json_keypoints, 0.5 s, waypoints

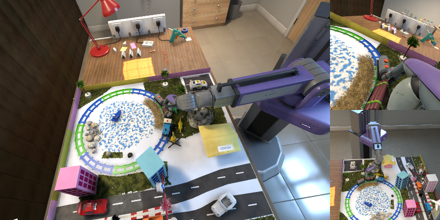R 434 -516 59, 23 -24 -94, -65 -76 3, 64, tips 16 6 123, 24 86 123, 6 84 123, -8 29 64, -17 31 57. Camera 838 -166 804, -43 -39 -82, -60 80 -6
{"arm": {"points": [406.1, -487.1, 171.8, 461.6, -484.5, 57.4, 406.7, -548.2, 60.2], "thumb": [15.7, 5.9, 122.5], "index": [23.8, 86.2, 123.3], "middle": [6.2, 83.9, 123.1], "ring": [-7.6, 28.8, 64.3], "little": [-16.6, 30.6, 56.6]}}

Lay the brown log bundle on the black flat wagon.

{"arm": {"points": [407.2, -485.3, 158.5, 457.9, -488.3, 44.4, 412.7, -540.7, 46.7], "thumb": [14.7, 18.9, 121.5], "index": [23.5, 82.6, 123.2], "middle": [6.2, 74.9, 121.9], "ring": [-8.0, 28.6, 63.5], "little": [-16.2, 30.7, 57.7]}}
